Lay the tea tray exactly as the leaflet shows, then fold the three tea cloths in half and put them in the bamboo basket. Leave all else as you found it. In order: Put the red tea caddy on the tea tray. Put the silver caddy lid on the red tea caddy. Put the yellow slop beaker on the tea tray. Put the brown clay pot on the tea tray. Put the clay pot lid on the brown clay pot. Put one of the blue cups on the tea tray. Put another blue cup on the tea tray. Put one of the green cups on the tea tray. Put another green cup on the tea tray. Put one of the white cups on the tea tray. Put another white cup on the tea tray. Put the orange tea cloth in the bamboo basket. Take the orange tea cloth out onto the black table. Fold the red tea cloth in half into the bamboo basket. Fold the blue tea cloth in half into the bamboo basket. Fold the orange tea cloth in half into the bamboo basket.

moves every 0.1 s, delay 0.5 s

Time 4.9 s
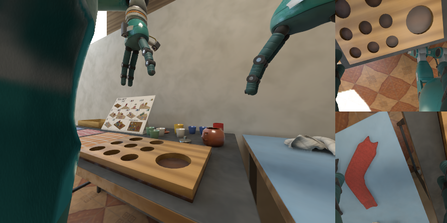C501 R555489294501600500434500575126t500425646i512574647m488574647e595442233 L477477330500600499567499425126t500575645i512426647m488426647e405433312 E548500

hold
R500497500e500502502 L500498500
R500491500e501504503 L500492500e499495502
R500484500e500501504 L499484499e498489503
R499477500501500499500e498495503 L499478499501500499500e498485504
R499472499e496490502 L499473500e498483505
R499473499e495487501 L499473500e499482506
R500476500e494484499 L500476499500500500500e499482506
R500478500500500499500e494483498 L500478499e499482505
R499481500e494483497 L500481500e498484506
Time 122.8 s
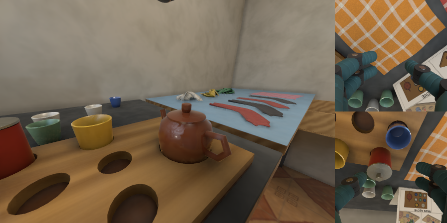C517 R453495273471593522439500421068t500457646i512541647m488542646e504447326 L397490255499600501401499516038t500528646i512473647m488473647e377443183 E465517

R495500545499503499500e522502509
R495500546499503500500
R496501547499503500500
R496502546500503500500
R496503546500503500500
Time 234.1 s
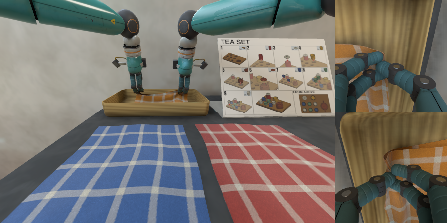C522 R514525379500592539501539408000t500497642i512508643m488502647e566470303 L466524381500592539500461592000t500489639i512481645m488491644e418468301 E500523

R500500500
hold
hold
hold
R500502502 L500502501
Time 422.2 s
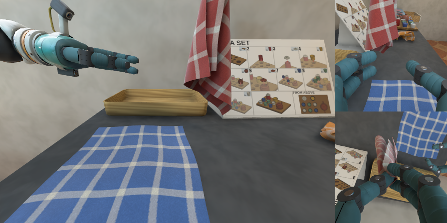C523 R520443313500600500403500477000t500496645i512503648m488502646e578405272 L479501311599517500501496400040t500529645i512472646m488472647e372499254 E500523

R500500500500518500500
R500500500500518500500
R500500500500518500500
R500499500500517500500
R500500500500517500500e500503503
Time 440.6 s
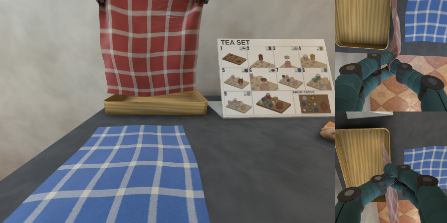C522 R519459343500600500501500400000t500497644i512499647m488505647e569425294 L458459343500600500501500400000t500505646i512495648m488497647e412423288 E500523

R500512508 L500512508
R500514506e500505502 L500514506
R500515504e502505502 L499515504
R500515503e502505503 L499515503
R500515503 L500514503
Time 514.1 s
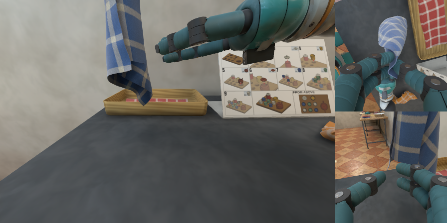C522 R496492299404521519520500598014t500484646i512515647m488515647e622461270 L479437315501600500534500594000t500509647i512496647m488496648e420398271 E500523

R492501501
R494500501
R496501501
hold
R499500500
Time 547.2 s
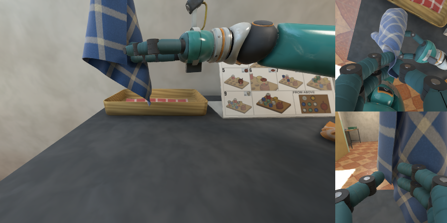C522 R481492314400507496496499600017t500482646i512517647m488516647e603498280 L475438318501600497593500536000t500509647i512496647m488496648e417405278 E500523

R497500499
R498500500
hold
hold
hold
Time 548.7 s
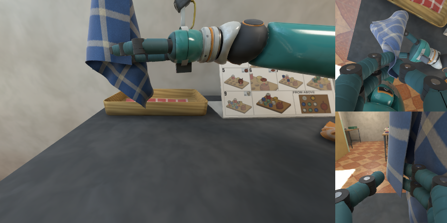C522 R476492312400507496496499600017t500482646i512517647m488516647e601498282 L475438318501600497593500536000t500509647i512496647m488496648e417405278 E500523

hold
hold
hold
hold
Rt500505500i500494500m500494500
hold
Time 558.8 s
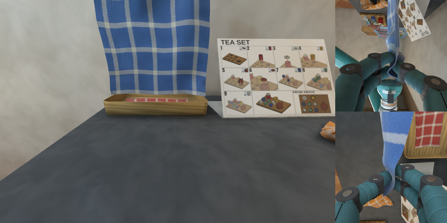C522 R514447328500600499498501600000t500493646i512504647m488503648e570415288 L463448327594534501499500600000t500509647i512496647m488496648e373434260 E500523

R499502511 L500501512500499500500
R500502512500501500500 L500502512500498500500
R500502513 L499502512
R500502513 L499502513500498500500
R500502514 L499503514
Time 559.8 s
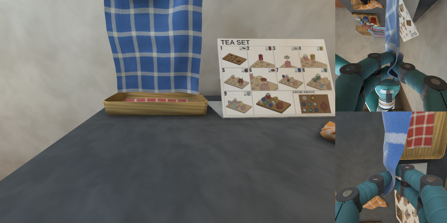C522 R514449340500600499499501600000t500493646i512504647m488503648e562418291 L462449339594534505494501600000t500509647i512496647m488496648e377435268 E500523

R500507512 L499508512500498500500
R500511509 L499510508500498500500
R500514505 L500514505500497500500
R500516503 L501516503500497500500
R500517502e509504502 L500518502500498500500
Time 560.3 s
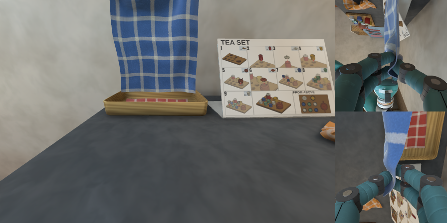C522 R514450348500600500499500600000t500493646i512504647m488503648e553421293 L462451347594534508491500600000t500509647i512496647m488496648e381435272 E500523

R500518502 L500518502500498500500
R500518502 L500518502500497500500
R500518502 L500518502500497500500
R500517504 L500517503500497501500
R500515506501500500500 L500515505500497501500
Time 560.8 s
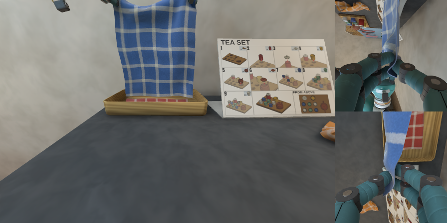C522 R514457352500600500499500600000t500493646i512504647m488503648e555424295 L462458350593534512487500599000t500509647i512496647m488496648e380438273 E500523

R500511510502500500500 L500511510500496501500
R500508514502500500500 L500508514499495501500
R500506516503500500500 L500506516499495502500
R500506517504500500500 L500506517500495502500
R500508516504500500500 L500507516500495502500
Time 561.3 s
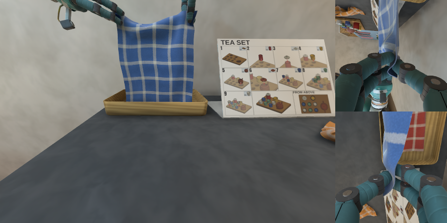C523 R516471352500600500500500600000t500493646i512504647m488503648e560432295 L464472351592535516483500598000t500509647i512496647m488496648e381445272 E500523

R500511514504500500500 L501510514499495502500
R499512514505500500500 L500511514499495502500
R499512513506500500500 L500513513499495502500e505501506
R500513512506500500500 L501513512499495501500e505500506
R501513512505500501500 L501512513500495501500
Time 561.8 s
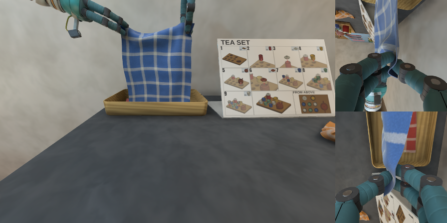C523 R516475360500600506500494600000t500493646i512504647m488503647e555435296 L464476359590537524474500597000t500509647i512496647m488496648e384446275 E500523

R500513512505500501500 L500513513500495502500
R499512512506500500500 L500512512499495502500
R500512511505500500500e502502501 L500512511499495501500
R500511512505500500500 L500512511499495501500
R500511512505500500500 L500512511499496501500
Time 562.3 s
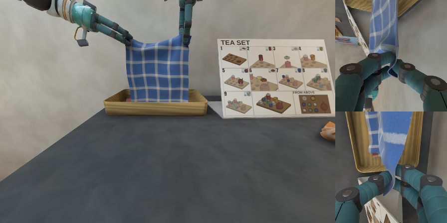C523 R516482367500599515500485599000t500493646i512504647m488503647e556439298 L464483366586540532465501594000t500509647i512496647m488496648e387447279 E500523

R500512511505500500500 L500511512500496502500
R500512511505500500500 L501511512500496502500
R500511510504500500500 L501511511499496501500
R500511510504500500500 L500512510499495501500
R499511510505500500500 L500510510500495501500
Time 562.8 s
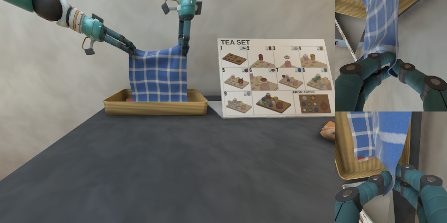C522 R513485376500597525499475597000t500493646i512504647m488503647e554438300 L462486375581543539456501590000t500509647i512496647m488496648e388445283 E500523

R500510509504500500500 L500509509500496501500
R500510509504500500500 L500510509499497501500
R500510509504500500500 L500509509499497501500
R500509508504500500500 L501508508500497501500
R500508508503500501500 L501508508500497501500
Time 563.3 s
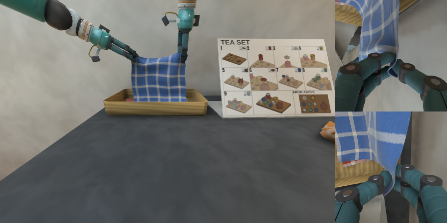C522 R513491382500595533499467595000t500493646i512504647m488503647e555441301 L462492381577546545449501586000t500509647i512496647m488496648e391448287 E500523

R500508507503500501500 L500508508499497501500
R500507507503500500500 L500508507499497501500
R500506507503500500500 L500507506500497501500
R500506506503500500500 L500506506500497501500
R500506505 L500505506
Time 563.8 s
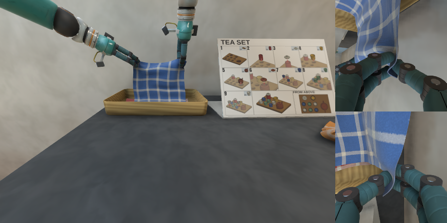C522 R513497387500592539499461592000t500493646i512504647m488503647e555445302 L462497386573547549444500583000t500509647i512496647m488496648e395450289 E500523

R500506505502500500500 L501505505500498501500
R500505505502500500500 L500505504
R500504503502500500500 L500503504500499500500
R500503502 L500503503500499500500
hold
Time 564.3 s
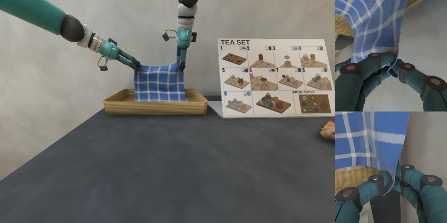C522 R513500391500590544499456590000t500493646i512504647m488503647e554448303 L462501390570549552440500580000t500509647i512496647m488496648e397451291 E500523

R500500501
hold
hold
hold
R500501500 L500500501
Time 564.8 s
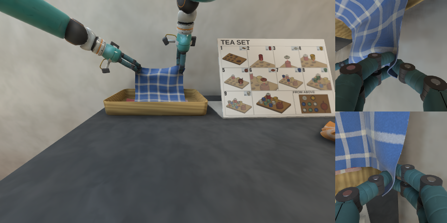C522 R513503393500588547499453588000t500493646i512504647m488503647e554449303 L462503392568550554438500579000t500509647i512496647m488496648e399452292 E500523

L500501501
R500502501 L500502500500501501500
R500503501 L500503500500502501500
R500504501 L501503500501502501500
R500504501 L500504500501502501500
R500504500499500500500 L500504500501503502500
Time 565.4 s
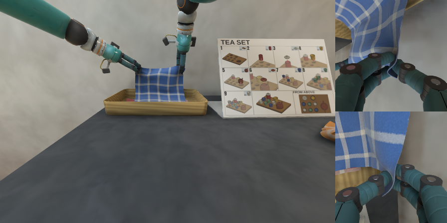C522 R513503393500588547499453588000t500493646i512504647m488503647e554449303 L462503392568550554438500579000t500509647i512496647m488496648e399453292 E500523

R500504500 L500504499501503502500
R500504499499500500500 L500504498501504502500
R499503498498500500500 L500504497502505503500
R499503497 L500503497502506503500
R500503496498500500500 L500503496502507504500
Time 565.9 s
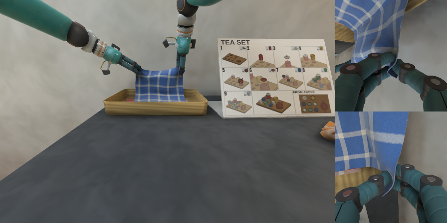C522 R513505394499589546499454589000t500493646i512504647m488503647e553451303 L462505392569551552442497581000t500509647i512496647m488496648e400454293 E500523

R501503496498500499500 L500504496503507504500
R500503495498500500500 L500503496503507504500
R500504495498500500500 L500504496502507504500
R501503496498500500500 L500503496502507504500
R500503496498500500500 L500503496502507504500
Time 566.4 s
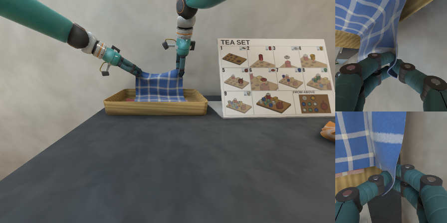C522 R513507392500590543499457590000t500493646i512504647m488503647e552452303 L462507390571553546451491587000t500509647i512496647m488496648e401456294 E500523

R500503496497500500500 L500503496503507504500
R500504495 L500503496503507504500
R500504495498500500500 L500503495502507504500
R501503496498500500500 L500503496502507504500
R500503496498500500500 L500503496502507504500
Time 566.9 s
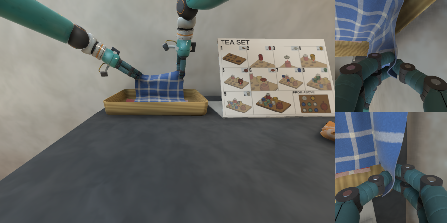C522 R513509390500592540499460592000t500493646i512504647m488503647e553452303 L462509388573557539464484592000t500509647i512496647m488496648e402457295 E500523

R500503496498500500500e499497500 L500503496502507504500
R501503496498501500500 L500503496503507504500
R500502496498500500500 L500503496503507504500
R500504496497500500500 L500504496502507504500
R500503496 L500503496502507504500
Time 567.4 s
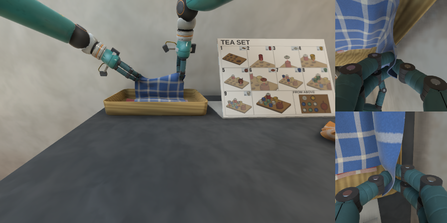C522 R513511387500593536499464593000t500493646i512504647m488503647e554452303 L462511385573561532478477595000t500509647i512496647m488496648e404458295 E500523

R500504496498500500500 L500503496503507504500
R501503496498500500500 L500503496503507504500
R500504496498500500500 L500503497502507504500
R500504496498500500500 L501503496502508504500
R500504496498500500500 L501503496503508504500
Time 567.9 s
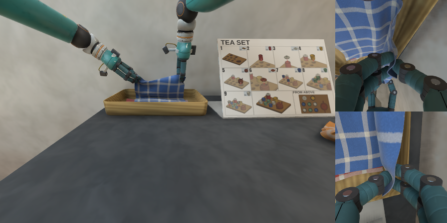C522 R513513385500595532500468595000t500493646i512504647m488503647e554452303 L462513383572565525493471596000t500509647i512496647m488496648e406458296 E500523

R500503496498500500500 L500503496503508504500
R500503496498500500500 L500503496503508504500
R500503496498500500500 L500503497503507505500
R500503496498500500500 L500503497502507505500
R500504496498500500500 L500503496502508504500
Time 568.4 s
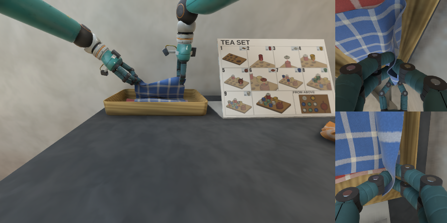C522 R513515383500596529500471596000t500493646i512504647m488503647e554453303 L462515380570569518509466594000t500509647i512496647m488496648e409459298 E500523

R500504496498500500500 L501504496503508504500
R500503495498500500500 L500504496503507504500
R500503495498500500500 L500503496503507504500
R500504496498500500500 L500504496503508505500
R500504496498500500500 L501504496502508505500
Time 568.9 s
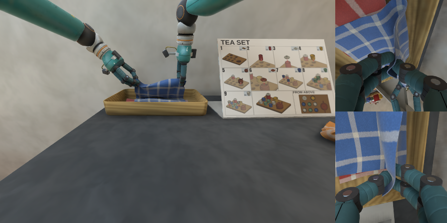C522 R514517380500597525500475597000t500493646i512504647m488503647e554454304 L462517378566574511526463589000t500509647i512496647m488496648e412459299 E500523

R500504496498500500500 L501503496502508504500
R501503496498500500500 L501503496503508504500e505495501
R500503496498500500500 L500503496503507504500
R500503496498500500500 L500503496503507504500
R500504496498500500500 L500504496502508505500
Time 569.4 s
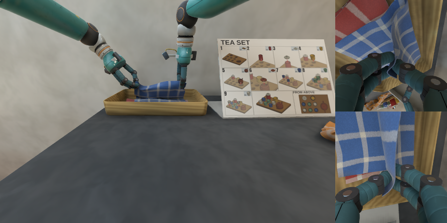C522 R514519378500598521500479598000t500493646i512504647m488503647e555455304 L462519376561579506542461582000t500509647i512496647m488496648e414459300 E500523

R500504496498500500500 L501504497502508505500
R500504496498500500500 L501503497503507504500
R500504496498500500500 L500503496503507504500
R500504496498500500500 L500503496503508504500
R500503496498500500500 L501503496503508504500
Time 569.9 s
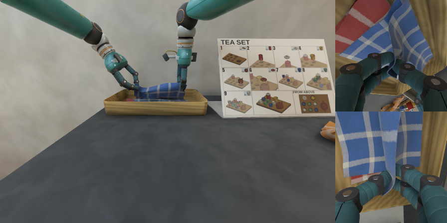C522 R514520375500598518500482598000t500493646i512504647m488503647e555455304 L462521374555583501556461573000t500509647i512496647m488496648e417457300 E500523

R500503496498500500500 L501503496502507505500
R500504496 L500503496502507505500
R500504496498500500500 L501504496503508504500
R501504496498500500500 L501504496503508504500
R500504496498500500500 L500503496503508504500
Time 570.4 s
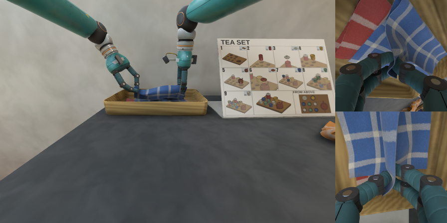C522 R514522373500599514500486599000t500493646i512504647m488503647e556457304 L462523372549587499569463562000t500509647i512496647m488496648e418456301 E500523

R501504496498500500500 L501503496502507504500
R500504496 L500503496502507504500
R500504496499500500500 L501504496503507504500
R500503497498500500500 L501504496503507504500
R500503496498500500500 L501503496502507504500
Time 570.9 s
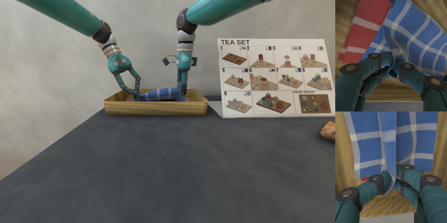C522 R514525371500599510500490599000t500493646i512504647m488503647e556458304 L462525369541591497580466549000t500509647i512496647m488496648e419455301 E500523

R500504496 L500503496502507504500
R500504496499500500500 L501504496502507504500
R500504496498500500500 L500504496502506504500
R500504497 L501504496502506503500
R500504497499500500500 L500504497503506503500
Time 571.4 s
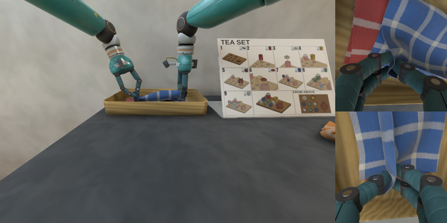C522 R514527369500600507500493600000t500493646i512504647m488503647e557459304 L463527367533594496589471536000t500509647i512496647m488496648e419453301 E500523

R500504496499500500500 L500504496503506503500
R500504496498500500500 L500504496502506503500
R500504496 L501504496502506504500
R500505496499500500500 L501504496502506504500
R501504496499500500500e501498500 L501503497502505503500
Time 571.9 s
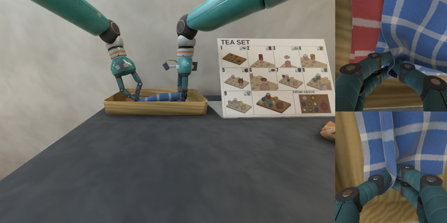C522 R514529367500600505500495600000t500493646i512504647m488503647e557460304 L463529365526596497594475523000t500509647i512496647m488496648e419451300 E500523

R500503497499500500500 L501503497502505503500
R500502498499500500500 L500503497501505503500
R500504497 L500504497501504502500
R500503497499500500500 L501503497501504502500
R500502498 L500502498501503502500
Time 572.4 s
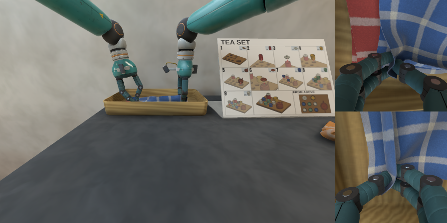C522 R514531364500600502500498600000t500493646i512504647m488503647e558460304 L463531363520598498597481512000t500509647i512496647m488496648e420450300 E500523

R500502498 L500501498501503502500
L500501498501502501500
L500501499501501501500
R500501500
hold
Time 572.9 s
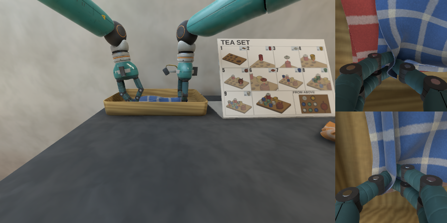C523 R516536361500600501500499600000t500493646i512504647m488503647e560464302 L465536360515599499599485503000t500509647i512496647m488496648e422453299 E500523

hold
hold
R500500499
R501499497501500500500 L499500500
R501499497502500500500 L498499500
R501499497502500500500 L498499500
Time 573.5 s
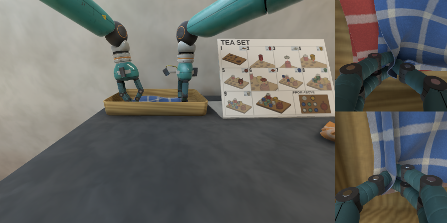C523 R516537361500600501500499600000t500493646i512504647m488503647e561464302 L465537359513599500599487501000t500509647i512496647m488496648e422452299 E500523

R501499497502499500500
R501499498 L499500500
R500499499501500500500 L499500500
hold
hold
hold
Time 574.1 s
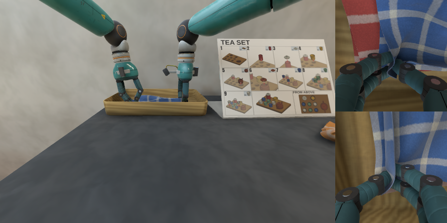C523 R516536359500600504500496600000t500493646i512504647m488503647e564463302 L465536359513599500599487501000t500509647i512496647m488496648e422452298 E500523

hold
Rt500508496i500494497m500493496 Lt500490495i500506497m500507496
Rt500499498i500503498m500503498 Lt500499498i500497499m500497498
Rt500492500i500510499m500511499 Lt500506499i500490500m500490499
Rt500490500i500511499m500512499 Lt500508499i500489500m500489499
Rt500490501i500511500m500511500 Lt500508500i500490500m500490500
Rt500496501i500505501m500505501 Lt500504500i500495500m500495500
Rt500499500 Lt500501500
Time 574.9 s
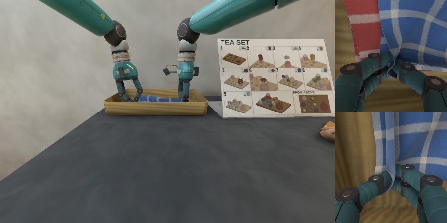C523 R517536359500600505499495600000t500493646i512504647m488503647e565462302 L464536359513599500599487501000t500509646i512496647m488496648e422452298 E500523

hold
Ri500499500m500499500 Lm500501500
hold
hold
hold
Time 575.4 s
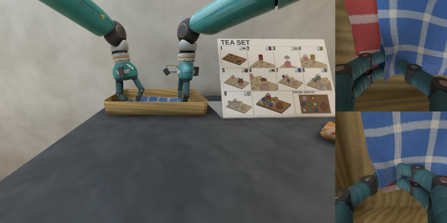C523 R517536359500600505499495600015t500484645i512516647m488516647e565462302 L464537359513599500599487501015t500516645i512485647m488484646e422452298 E500523

hold
R500499499 L499499500
R500497498 L499497500
R500495498 L499495500
R500494498 L499494500
R500493496 L498493500
R500492495 L497492500
R500491494 L496491500e498493498
R500491492 L495490500e497492497
R500489491 L494488500e497491497
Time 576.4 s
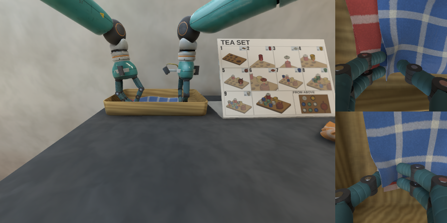C523 R517535358500600505499495600014t500484645i512515647m488515647e566461301 L464535359513599500599487501014t500516645i512485647m488485646e421451298 E500523

R499487492 L494487500
R497486493499500500500 L496486500
R495484495 L498484501
R494483497499500500500 L499483501500500501500
R494484498498500500500e492490500 L500483501500500502500
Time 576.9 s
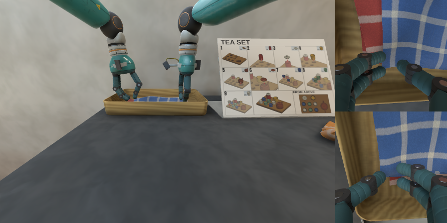C522 R514526356500600505499495600014t500484645i512515647m488515647e568454303 L459526361513599500599487501014t500516645i512485647m488485646e417443298 E500523

R493485499 L501485501500501502500
R494485499499500500500 L502486501
R495486499 L502486501500500501500
R495487499499500500500 L501487501
R495489499 L501489501500500502500
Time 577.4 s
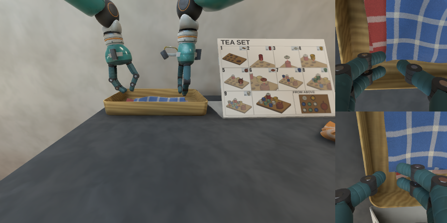C522 R512518354500600504499496600014t500484645i512515647m488515647e567449302 L458518361512599500599488501014t500516645i512485647m488485646e417439297 E500523

R495489500499500500500 L501489501
R496490499 L501490500
R497491499 L501491500500500501500
R497492499 L501492500
R497493500499500500500 L501493501
